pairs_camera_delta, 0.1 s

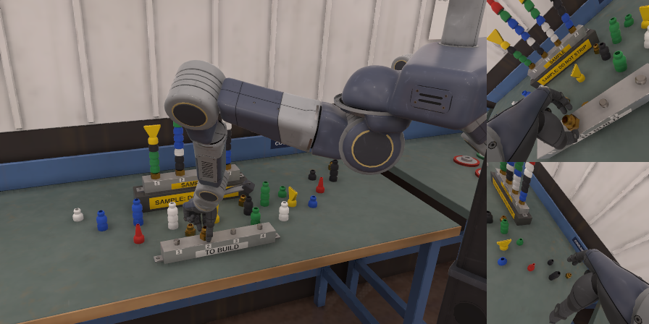R 389 -127 1441, -2 92 40, -74 -28 61, 96, tips 15 -12 123, 24 105 124, 6 106 125, -10 40 66, -21 39 60. L -103 189 1177, -3 91 42, 35 41 -84, 40, tips 15 -19 124, 23 -74 125, 6 -74 126, -10 -41 66, -21 -39 60. Base. Camera 1555, 2 -92 -40

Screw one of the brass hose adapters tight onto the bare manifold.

R: position x=+0 y=+0 z=+0 rotation rx=+0.1 ry=+0.0 rz=+0.0 thumb thumb_x=+0 thumb_y=+0 thumb_z=+0 index index_x=+0 index_y=+0 index_z=+0 middle middle_x=+0 middle_y=+0 middle_z=+0 ring ring_x=+0 ring_y=+0 ring_z=+0 little little_x=+0 little_y=+0 little_z=+0 | L: position x=-1 y=-1 z=+0 rotation rx=+0.7 ry=-20.3 rz=-8.4 grip=-1 thumb thumb_x=+0 thumb_y=+0 thumb_z=+0 middle middle_x=+0 middle_y=+0 middle_z=+0 ring ring_x=+0 ring_y=+0 ring_z=-1 little little_x=+0 little_y=+0 little_z=+0 | base forward=+0 left=+0 turn_left=+0.0
